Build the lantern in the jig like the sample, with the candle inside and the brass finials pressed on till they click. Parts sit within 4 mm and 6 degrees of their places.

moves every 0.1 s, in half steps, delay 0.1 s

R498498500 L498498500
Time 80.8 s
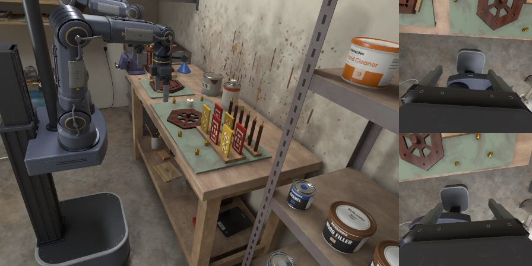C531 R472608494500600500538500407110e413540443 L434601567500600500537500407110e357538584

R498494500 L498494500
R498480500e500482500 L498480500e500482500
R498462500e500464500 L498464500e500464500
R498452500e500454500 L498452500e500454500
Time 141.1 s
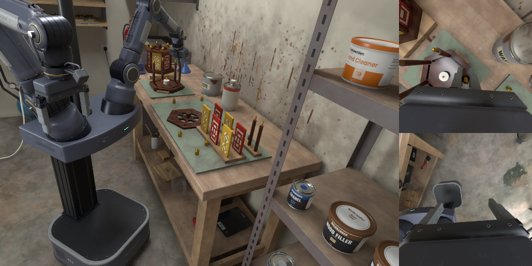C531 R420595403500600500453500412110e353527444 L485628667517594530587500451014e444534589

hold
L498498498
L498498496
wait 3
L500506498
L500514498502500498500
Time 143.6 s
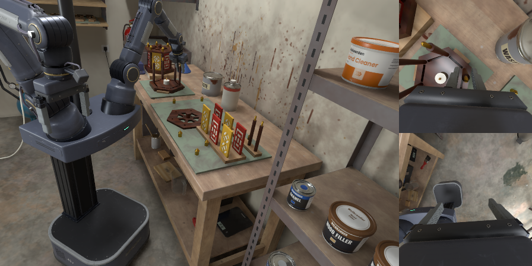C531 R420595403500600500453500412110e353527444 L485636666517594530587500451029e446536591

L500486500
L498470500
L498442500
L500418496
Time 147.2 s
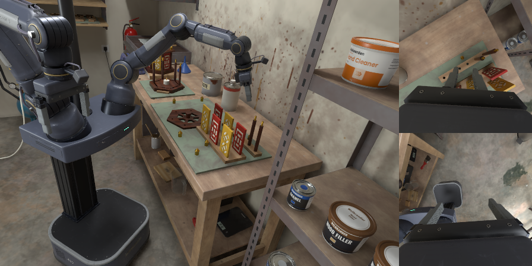C531 R420595403500600500453500412110e353527444 L571613508533594492476500403033e488554559

L537550428498518498500
L525562450498512498500e536554464
L514552477500506498500
L503536492
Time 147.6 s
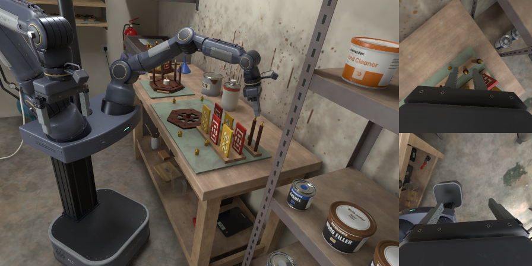C531 R420595403500600500453500412110e353527444 L577624496532594489467500406033e495565550

L498516500
L498506500498500500500
L498500502
hold
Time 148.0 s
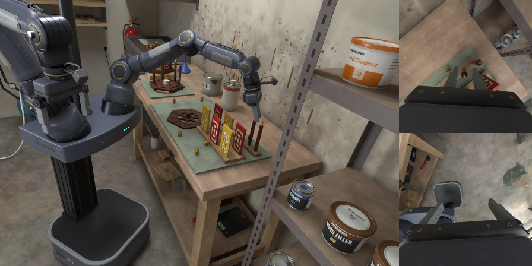C531 R420595403500600500453500412110e353527444 L577627496532594488466500406033e495565551

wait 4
L498498502
hold
hold
L498508502
L500520502
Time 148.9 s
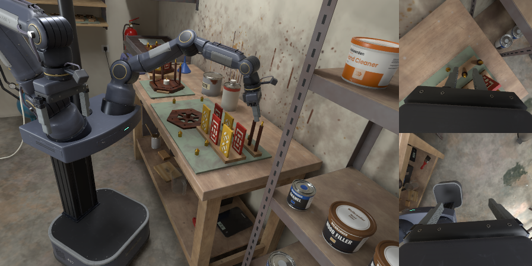C531 R420595403500600500453500412110e353527444 L577627496533594488466500406033e495565551

L500538502
L500548500
L498542500
L498528502
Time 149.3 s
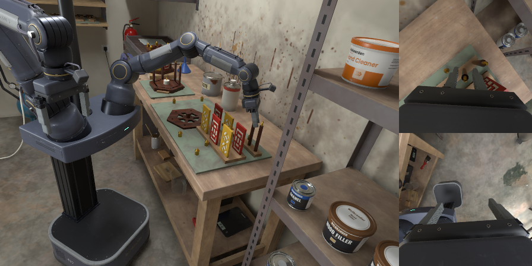C531 R420595403500600500453500412110e353527444 L577636496532594488466500406033e497568551

L498512502
hold
hold
L498498502500500500466
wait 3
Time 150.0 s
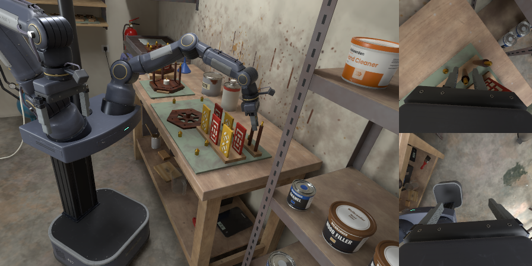C531 R420595403500600500453500412110e353527444 L577638496532594488466500406033e497569551

hold
hold
hold
hold
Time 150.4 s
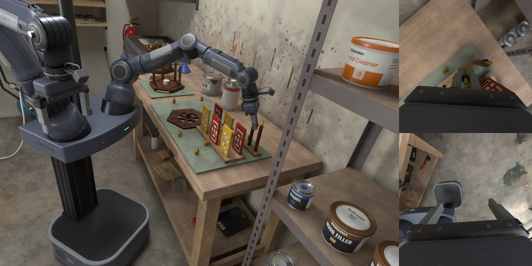C531 R420595403500600500453500412110e353527444 L577638496532594488466500406014e497569551

L498496500
L498486500
L498474502
L496464506
L491462513500498500500
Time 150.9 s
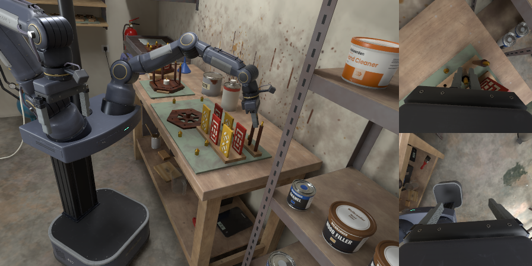C531 R420595403500600500453500412110e353527444 L577634497532594488467500406014e496567551

L478470537500490500500
L464480566500484500500
L452486589500478500500e461448568
L445492601500474502500e453448571
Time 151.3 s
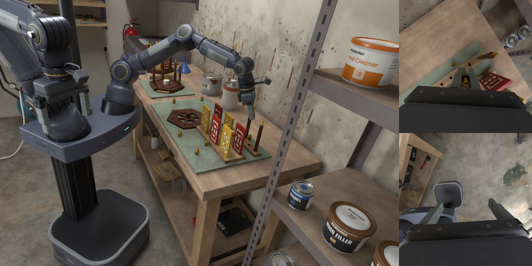C531 R420595403500600500453500412110e353527444 L570629509534594492477500403014e490558561

L445494603500474502500e448450563
L443496604500474500500e442450554
L443496604502474500500e439452550
L443494602500474502500
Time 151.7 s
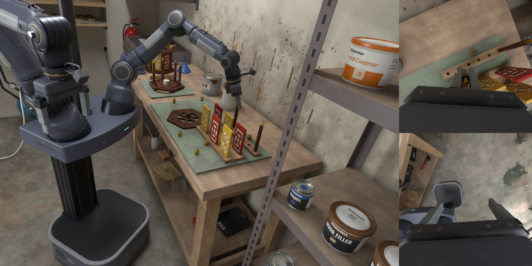C531 R420595403500600500453500412110e353527444 L559628530535594498496500400014e477547573

L443494602500474502500
L443496604500474500500
L443496602502474500500
L443494600500474500500
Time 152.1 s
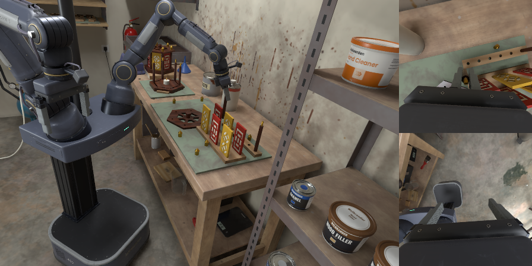C531 R420595403500600500453500412110e353527444 L547628552534594505514500401014e463538580

L443494604500472500500
L441494604500472502500
L441494602500474502500
L441496602500474500500
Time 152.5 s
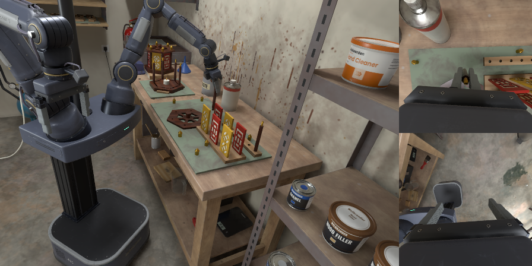C531 R420595403500600500453500412110e353527444 L535627573532594511534500406014e449532581

L441496600502474500500
L437494600502472500500
L433494598500472500500
L430494594500474500500
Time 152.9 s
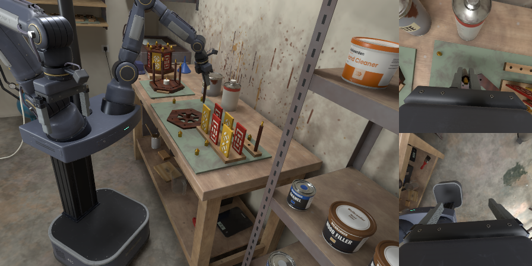C531 R420595403500600500453500412110e353527444 L522626594530594517552500414014e439528579

L426494593500474500500
L422494593500472500500
L420496587500472502500
L416496585502472502500
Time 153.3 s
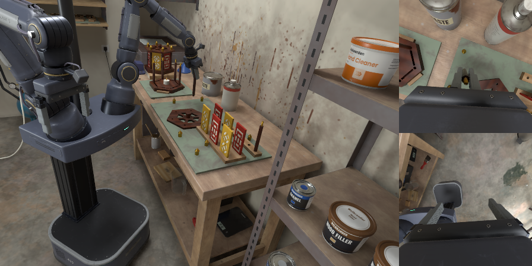C531 R419595403500600500453500412110e353527444 L506625613526594523567499426014e431526575

L415496579502472500500
L411494578500472500500
L407494574500472500500
L405496570500472500500
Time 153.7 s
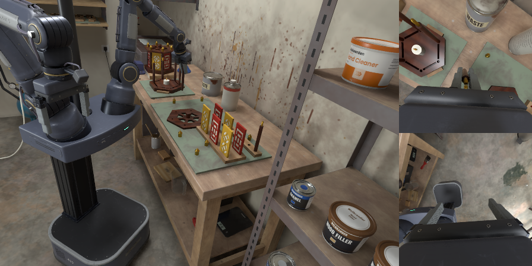C531 R419595403500600500453500412110e353527444 L487624629520594527581500441014e426524571

L403496568500472500500e497496482
L402496564500474500500
L398496561502474502500
L400496556502474502500
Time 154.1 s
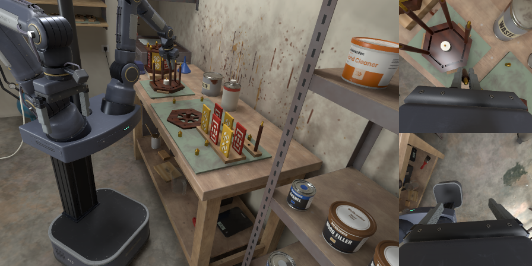C531 R419595403500600500453500412110e353527444 L466624642515594531591500458014e426524569

L409504550500476500500
L423512541500480500500
L452518525502488500500
L477518511502494502500
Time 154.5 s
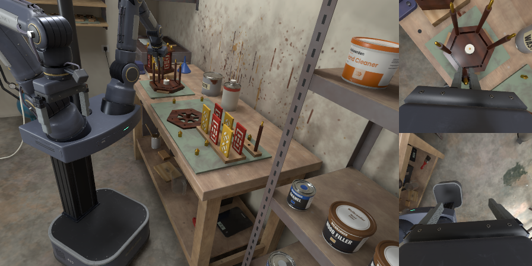C531 R419595403500600500453500412110e353527444 L451626651510594533596500471014e428524571

L492514503
hold
hold
hold
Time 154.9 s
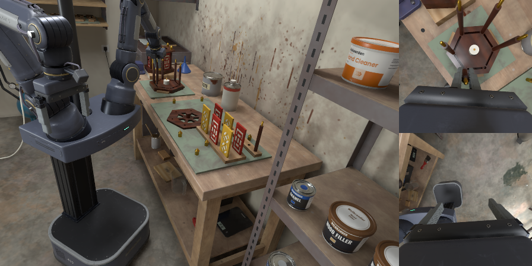C531 R419595403500600500453500412110e353527444 L450628651509594533596501472014e430525572

hold
hold
L502500498
hold
hold
L498500500
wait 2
